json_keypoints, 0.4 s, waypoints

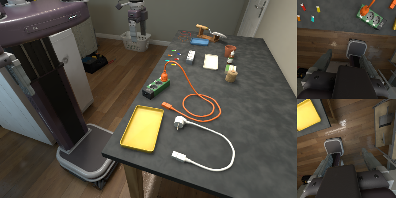R 375 -355 1147, 1 1 -100, 2 -100 -1, 94. L 351 271 1084, 3 1 -100, 1 -100 -1, 89. Camera 745 -439 1362, -33 68 -65, 90 43 0
{"right": {"points": [374.0, -355.6, 1267.0, 373.7, -297.7, 1147.4, 376.5, -411.6, 1146.6]}, "left": {"points": [347.0, 269.8, 1204.0, 351.5, 216.7, 1083.5, 350.8, 325.7, 1084.8]}}

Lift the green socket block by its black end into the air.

{"right": {"points": [387.4, -270.6, 1217.8, 382.3, -206.4, 1102.3, 415.2, -312.1, 1095.4]}, "left": {"points": [337.1, 251.3, 1176.1, 384.1, 210.5, 1061.6, 376.4, 312.0, 1067.7]}}
